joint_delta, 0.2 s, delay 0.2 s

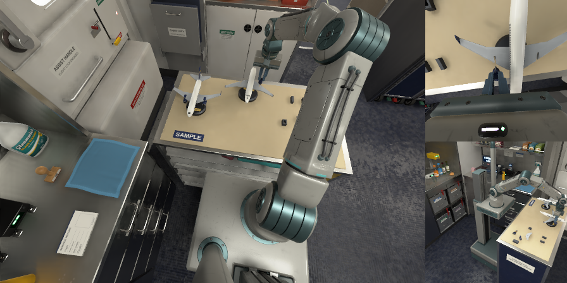R joints 11 48 27 78 -24 59 24, 671 50 102, 1 -1 -100, 7 100 -1, 9. Torso joints 578. Base. Camera -14 162 690, 45 9 -89, 19 -98 0

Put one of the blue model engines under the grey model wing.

R499503497502499494503498 B500500500
